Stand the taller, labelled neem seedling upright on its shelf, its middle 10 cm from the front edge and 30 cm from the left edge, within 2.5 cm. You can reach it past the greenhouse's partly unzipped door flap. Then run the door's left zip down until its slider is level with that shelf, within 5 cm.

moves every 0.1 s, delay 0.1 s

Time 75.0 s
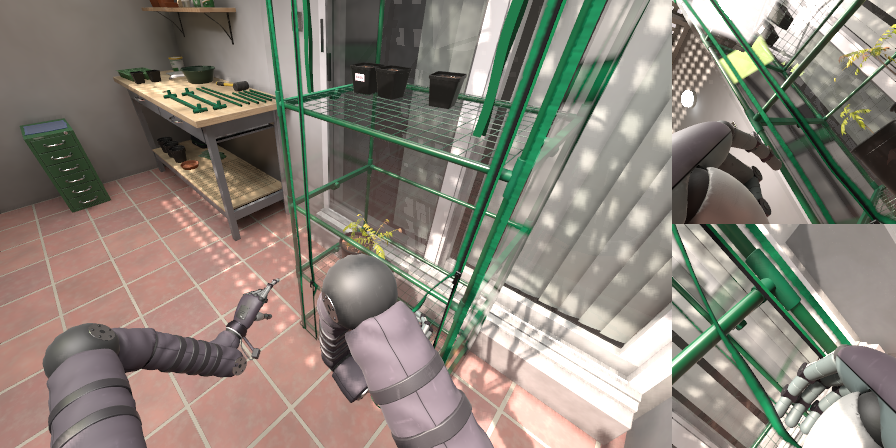C537 R550671375520521596598500480048t515509639i521572640m504572640r487573636l473576621e509575313 L446702411536550578479587455082t515525637i515391640m507465579r491467570l478468563e393619315

R503499503502489500500t500503500i500496500m500495500r500495500l500495500
R503499502502491500500t500504500i500496500m500495500r500495500l500495500e493505499
R502499501501492500500t500504500i500496500m500495500r500495500l500495500
R501499500501495500500t500505500i500496500m500495500r500495500l500495500
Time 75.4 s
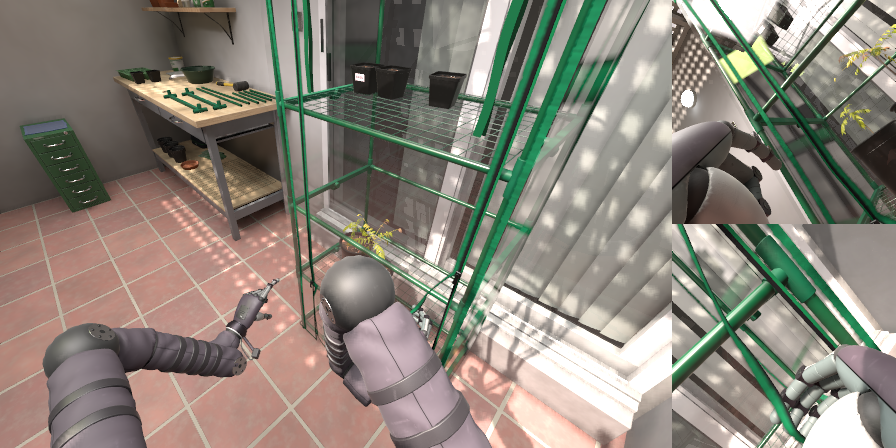C537 R550670377509518598600501491038t515513640i521566640m504566640r487566636l473569621e508576313 L446702411536550578479587455082t515525637i515391640m507465579r491467570l478468563e393619315

Rt500505500i500496500m500495500r500495500l500495500
R501500498500498500500t500505500i500496500m500495500r500495500l500495500
Rt500505500i500496500m500495500r500495500l500495500
R501499498500498500500t500505500i500496500m500495500r500495500l500495500
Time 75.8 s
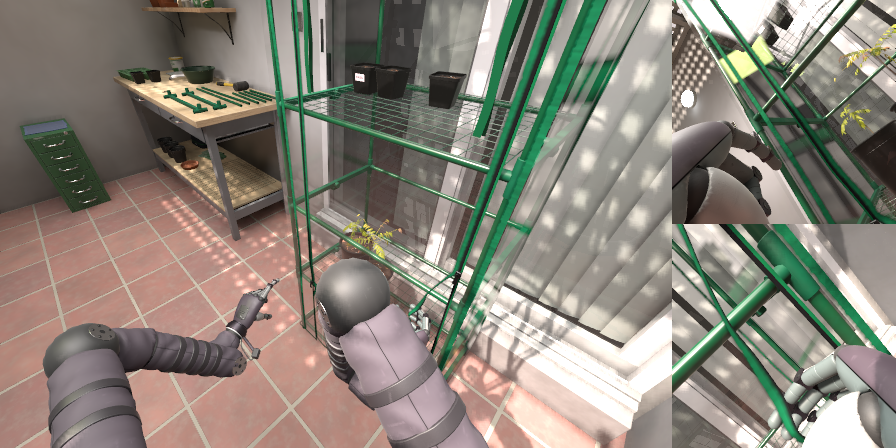C537 R550670377504517598600501496027t515519640i521561640m504559640r487560636l473562621e507577313 L446702411536550578479587455082t515525637i515391640m507465579r491467570l478468563e393619315

Rt500505500i500495500m500495500r500495500l500495500
Rt500505500i500495500m500495500r500495500l500495500
R501499499500499500500t500505500i500495500m500495500r500495500l500495500
Rt500505500i500495500m500495500r500495500l500495500
